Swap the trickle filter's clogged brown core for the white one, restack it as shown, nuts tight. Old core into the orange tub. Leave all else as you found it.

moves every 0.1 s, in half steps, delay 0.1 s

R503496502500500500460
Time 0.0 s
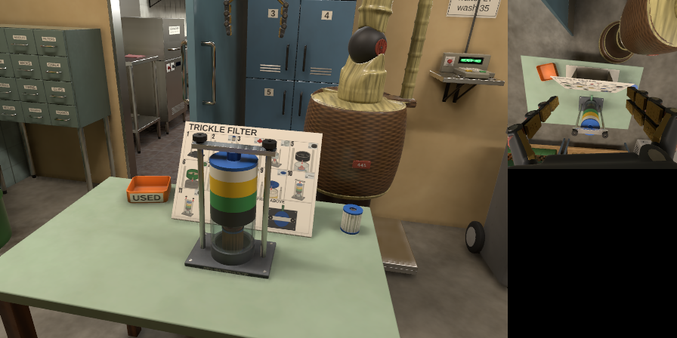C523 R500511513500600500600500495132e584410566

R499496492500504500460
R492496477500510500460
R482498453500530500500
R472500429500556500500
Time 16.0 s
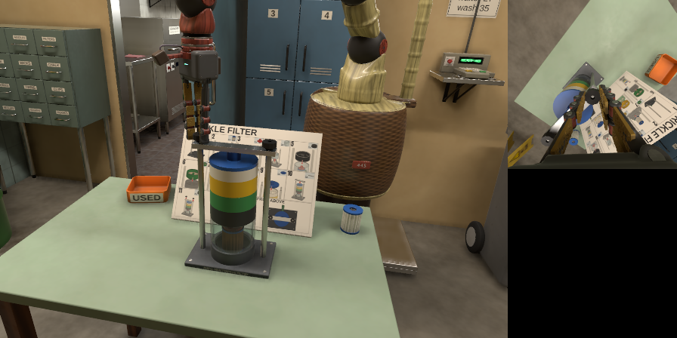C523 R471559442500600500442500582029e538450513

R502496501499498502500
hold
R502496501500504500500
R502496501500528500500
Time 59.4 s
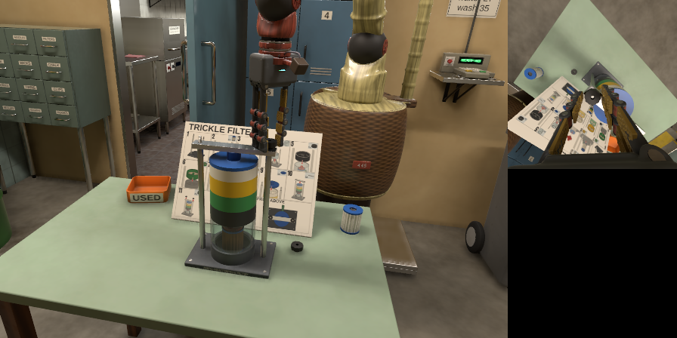C523 R510559435500600500413500451040e559439513

R503496502499568502500
R503494502500540500500
hold
hold
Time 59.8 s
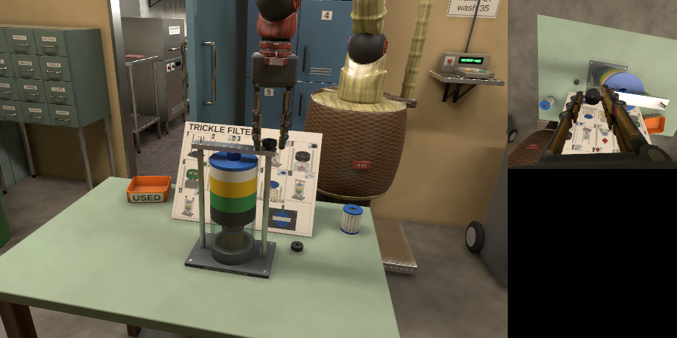C523 R510559435500600500400500500040e559439513

Re497498490
hold
hold
R503496502499498502480
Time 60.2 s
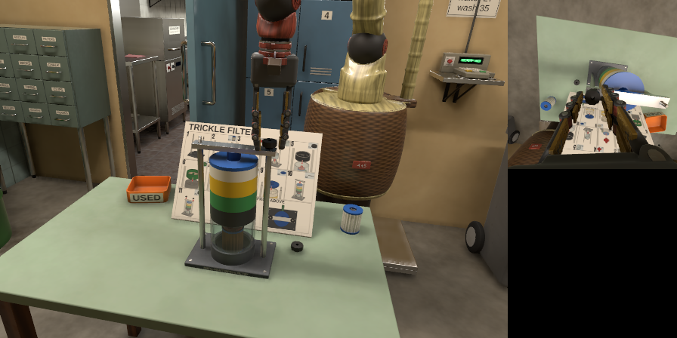C523 R510559435500600500400500500040e559439513

hold
R503496502500498500500
R502494501500492500500
R500496503500468500500
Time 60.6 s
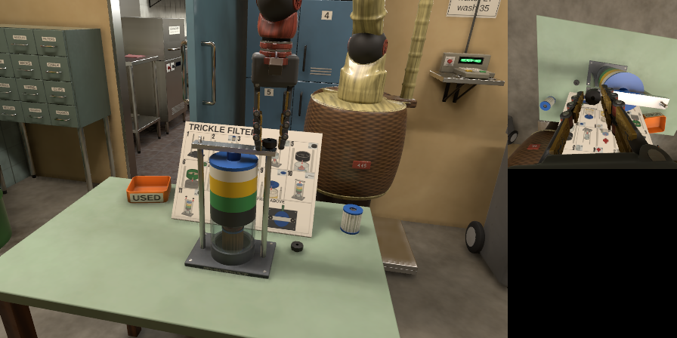C523 R511559435500600500400500499034e559438513

R503494502500440500500
R503494502500416500500
R502494504500400500500
R502494504500392500500
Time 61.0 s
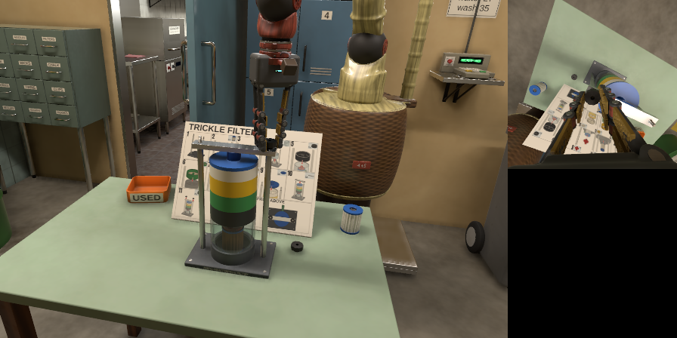C523 R510559435500600500409500459029e559438513

R500494503501390498500
R500494503501390498500
R500494503501390498500
R500494503500390500500
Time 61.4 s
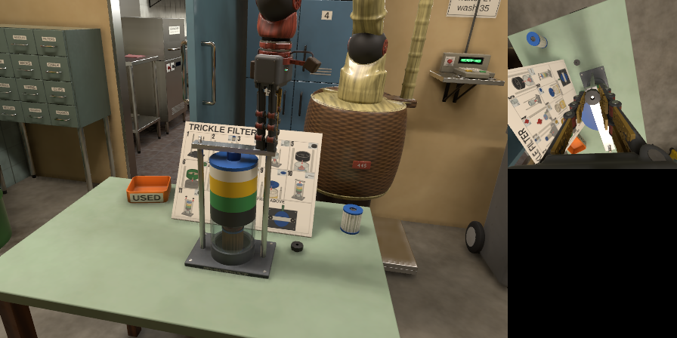C523 R510559435500600500468500405029e559438513

R500494503500392500500
R500494503500392500500
R500494503500390500500
R499494502502390501500
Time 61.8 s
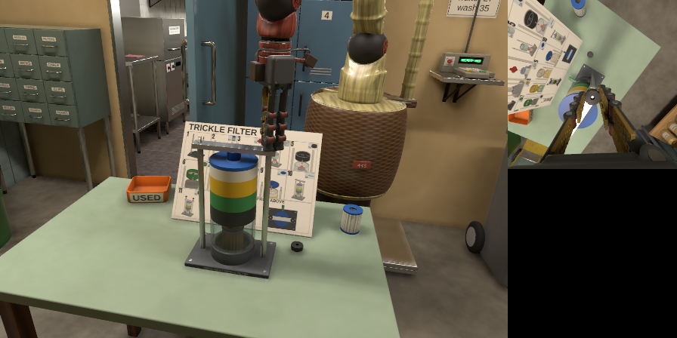C523 R510559435500600500548500412029e559438514

R500494500502390501500
R500494500500390500500
R500494500500390500500
R500494500500390500500
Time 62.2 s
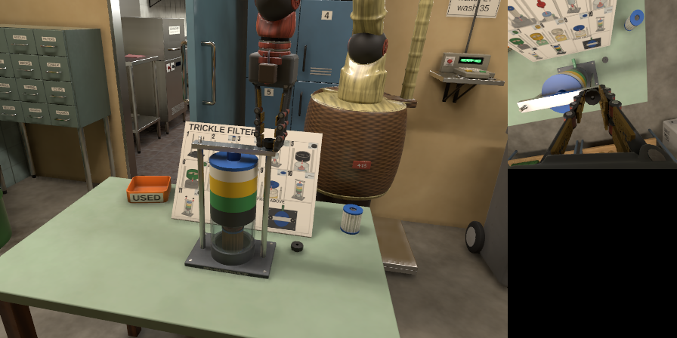C523 R510559435500600500597500476029e559439513

R500494500500390500500
R500494500500392500500
R500494500500392500500
R502494501500390500500
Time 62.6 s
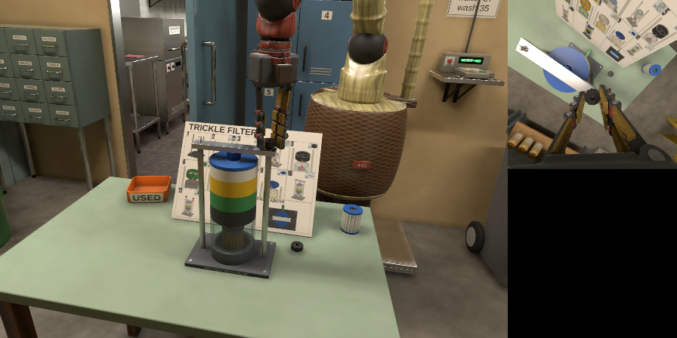C523 R510559435500600500583500556029e559439513

R503494500500390500500
R503494500500390500500
R503494500500390500500
R502494501500390500500
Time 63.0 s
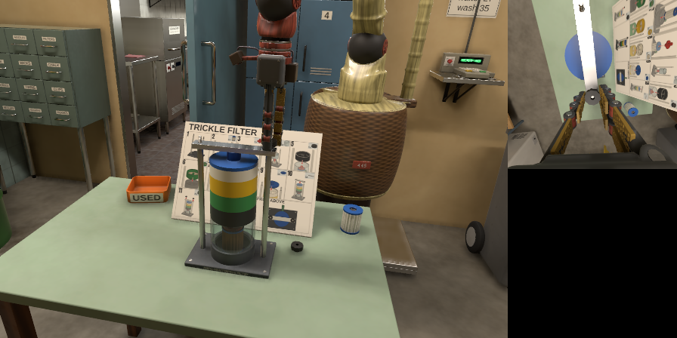C523 R510559435500600500515500599029e559439513

R502494501501394498500
R502494501501406498500
R502494501500426500500
R502494501499458502500
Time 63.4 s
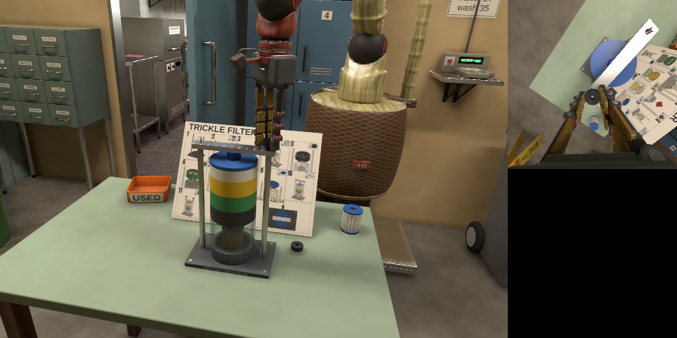C523 R510559435500600500441500581029e559439513

hold
R502494501500498500500
hold
hold
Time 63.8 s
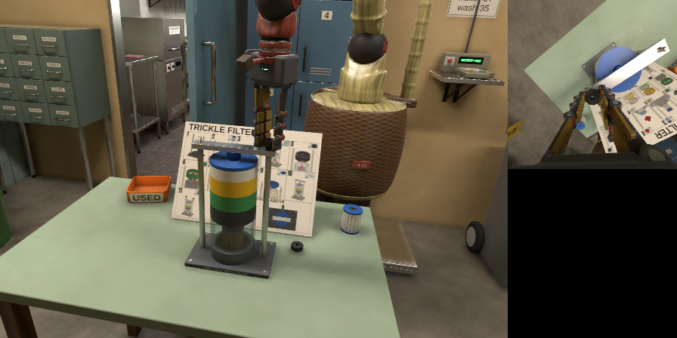C523 R510559435500600500427500569029e559439513

R502494501499498502511
hold
R502494501500498500500
R502494501500504500500
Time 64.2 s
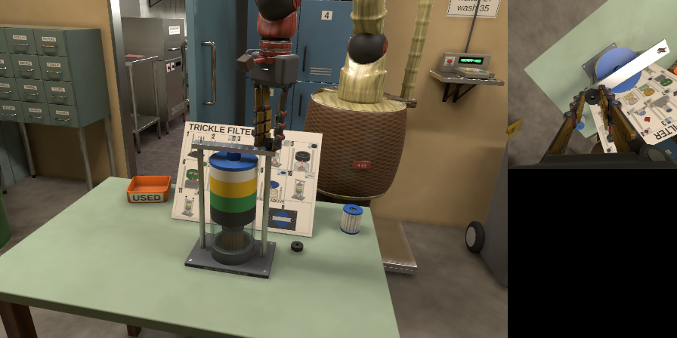C523 R510559435500600500426500568029e559438513

R502494501500530500500
R502494501499560502500
R502494501499584502500
R503498502500602500500
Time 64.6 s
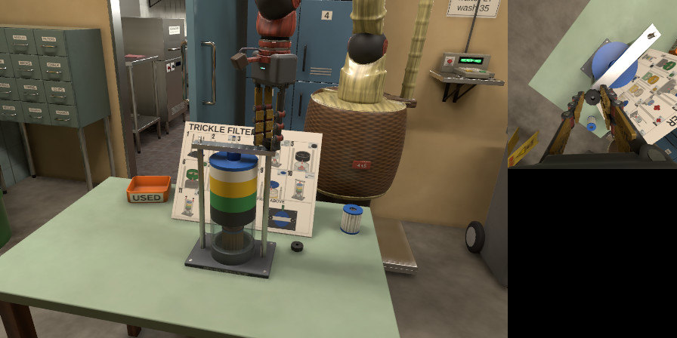C523 R510558435500600500450500587038e559438513

R503498502500608500500
R500498503500610500500
R502496504500610500500
R502496504500610500500
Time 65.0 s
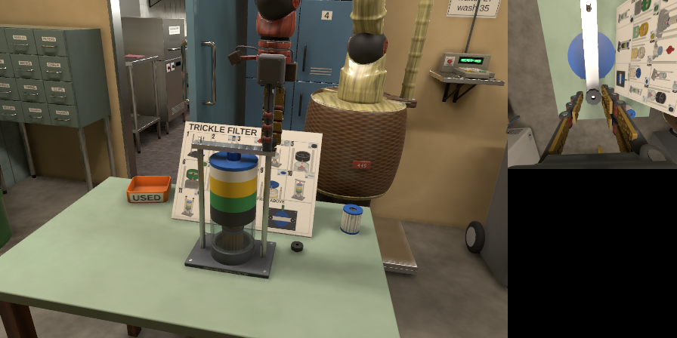C523 R510559435500600500529500596040e559439513

R502496504500610500500
R500496503500610500500
R500496503502610501500
R502496504502610501500
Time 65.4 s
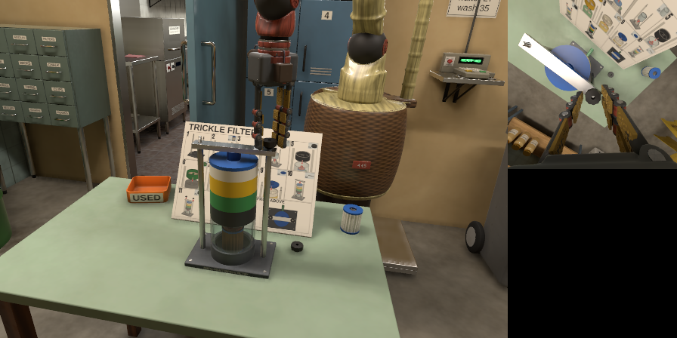C523 R510558435500600500590500543040e559439513

R503498502499610502500
R503496502499610502500
R504496505500608500500
R502496504500608500500
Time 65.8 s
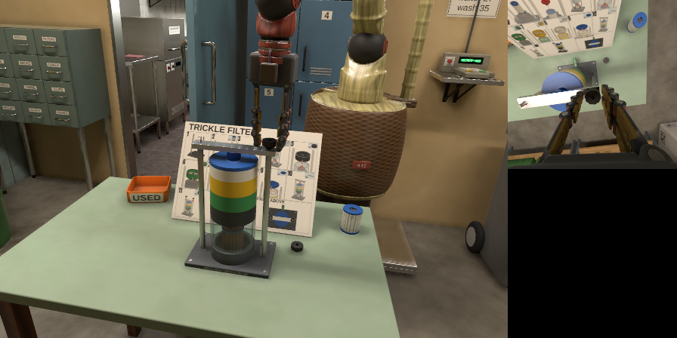C523 R510558435500600500592500462040e559439513

R502496504500610500500
R503496502499610502500
R503496502499610502500
R503496502500610500500
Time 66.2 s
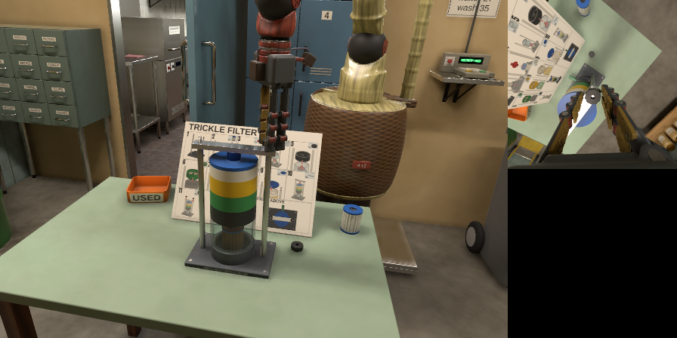C523 R510559435499600500534500406040e559438514

R503496502500610500500
R503498502500610500500
R503496502499610502500
R503496502499606502500
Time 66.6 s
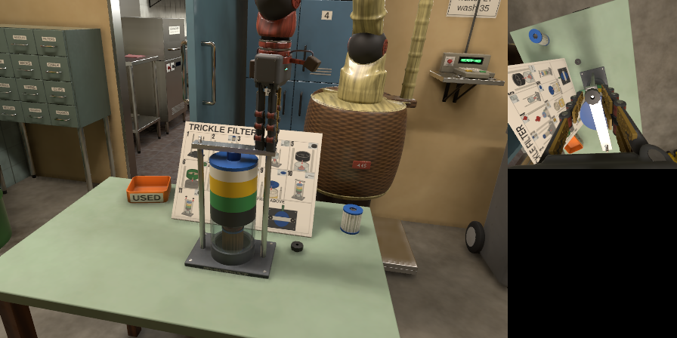C523 R510559435500600500453500412040e559439513

R503496502499592502500
R503498502500574500500
R503496502500544500500
R502496501
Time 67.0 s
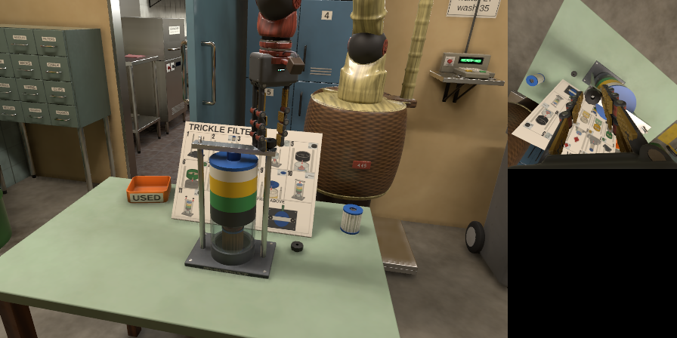C523 R510559435500600500410500457040e559439513

hold
hold
R503496502500498500480
hold
R503496502500498500500
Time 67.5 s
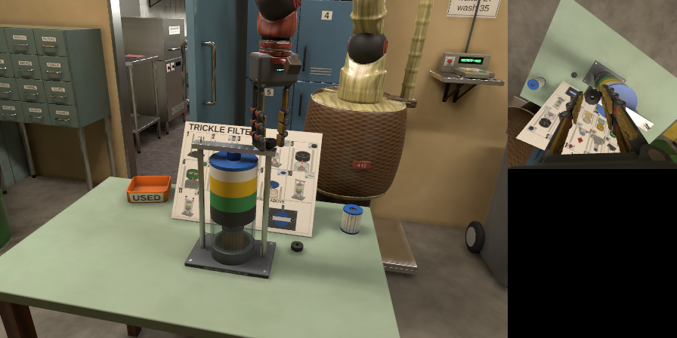C523 R510559435500600500409500459040e559439513

R502496504500492500500
R502496504500468500500
R502496504498440499500
R502496504498416499500
